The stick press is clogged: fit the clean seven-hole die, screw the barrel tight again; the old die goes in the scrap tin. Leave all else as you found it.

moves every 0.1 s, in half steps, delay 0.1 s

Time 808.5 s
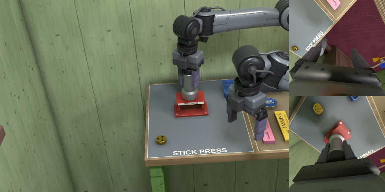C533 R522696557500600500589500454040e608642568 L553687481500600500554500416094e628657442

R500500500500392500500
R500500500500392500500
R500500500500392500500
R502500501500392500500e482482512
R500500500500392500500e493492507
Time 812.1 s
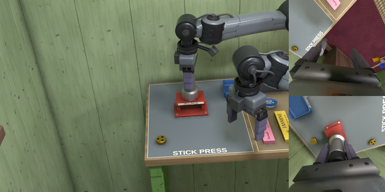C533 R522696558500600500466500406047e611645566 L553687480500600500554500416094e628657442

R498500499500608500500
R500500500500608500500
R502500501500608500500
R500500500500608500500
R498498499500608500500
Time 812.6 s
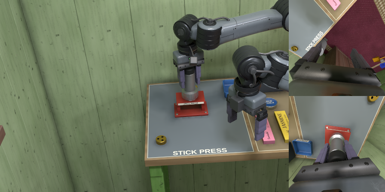C533 R522696558500600500402500482047e606641563 L553687481500600500554500416094e628657442

R500500500500608500500
R500500500500608500500e484482485
R501500498500608500500e493490493
R502500501500608500500e498496499
R500500500500608500500e501500503
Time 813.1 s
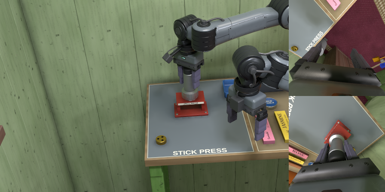C533 R522696557500600500428500569047e602636559 L553687480500600500554500416094e628657442

R500500500500608500500e498500499
R500500500500602500500e498498499
R498500499500562500500
R500500500500520500500
hold
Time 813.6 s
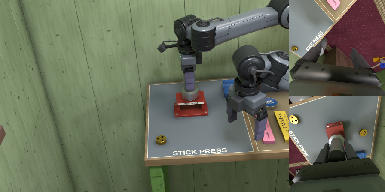C533 R522696558500600500509500600047e601635559 L553687480500600500554500416094e628657442

R500500500500500500480
hold
R500500500
hold
hold
hold
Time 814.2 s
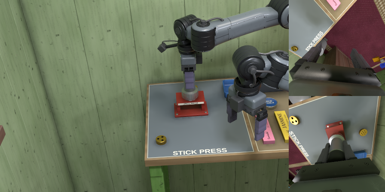C533 R522696558500600500510500600040e601635559 L553687481500600500554500416094e628657442

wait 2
R500500500500452500500e512516515
R500498500500406500500
R500498500500392500500
R500498500500392500500
R500496500500390500500
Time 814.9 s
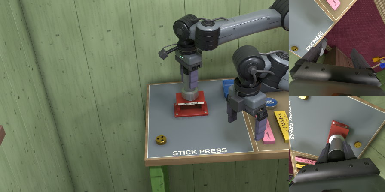C533 R522696558500600500447500585040e605639562 L553687481500600500554500416094e628657442

R500496500500390500500
R500496500500390500500
R500494500502390501500
R501494498502390501500
R501494498502390501500
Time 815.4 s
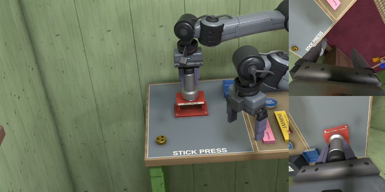C533 R522696558500600500400500496040e610644565 L553687480500600500554500416094e628657442

R501494498502390501500
R501492498502390501500
R501492498502390501500
R501492498502390501500
R501490498502390501500
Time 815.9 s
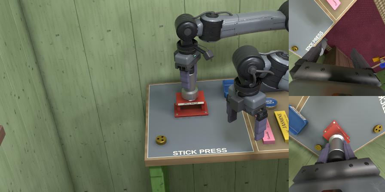C533 R522696558500600500453500412040e612645566 L553687481500600500554500416094e628657442

R502490501500390500500
R502490501500388500500
R502490501500390500500
R502490501500390500500
R502490501500390500500
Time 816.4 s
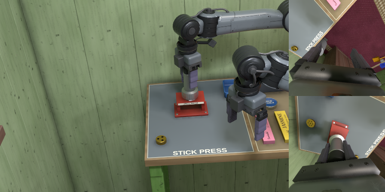C533 R522695557500600500553500415040e610645567 L553687480500600500554500416094e628657442

R502490501500390500500e482484502
R502490501500390500500e478480505
R502490501500390500500
R499490502500390500500
R499490502500390500500
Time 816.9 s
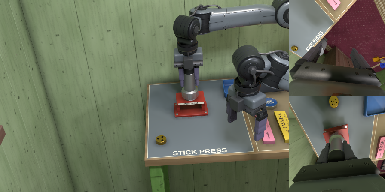C533 R522695557500600500600500503040e606640568 L553687480500600500554500416094e628657442

R499490502500390500500
R499490502500390500500e482484505
R499490502500390500500e491492499
R499490502500390500500e496496495
R500490500500390500500e499498494
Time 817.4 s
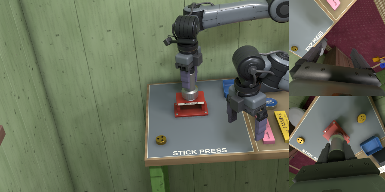C533 R522695558500600500547500588040e601636571 L553687480500600500554500416094e628657442

R500490500500390500500e499498494
R500490500500398500500e496496495
R498492499500438500500e498498496
R497498501500480500500e499500497
hold
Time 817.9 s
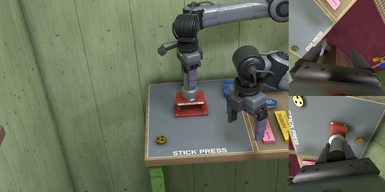C533 R522694557500600500470500595040e600635571 L553687481500600500554500416094e628657442

R500498500500500500500
R498494499
R498476499e503500481
R499458494e505502463
R500464464e503498459
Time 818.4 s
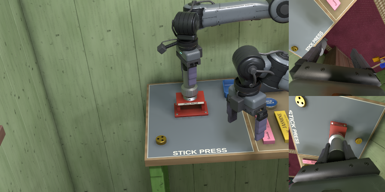C533 R522691557500600500469500595040e601636569 L553687481500600500554500416094e628657442

R501482433e497494465
R499500413e495492475
R499518413e494492487
R498542430e491492503
R499560451e491494513
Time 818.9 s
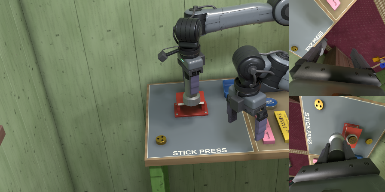C533 R522691538500600500469500595040e600634561 L553687480500600500554500416094e628657442

R500558478e496496514
R499546494e497498512
R499526502e500500507
Re501502503
hold
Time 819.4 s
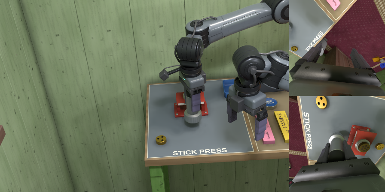C533 R522703534500600500469500595040e598633564 L553687481500600500554500416094e628657442

hold
R498530499
R498558499
R501546503
R498520503500500500524
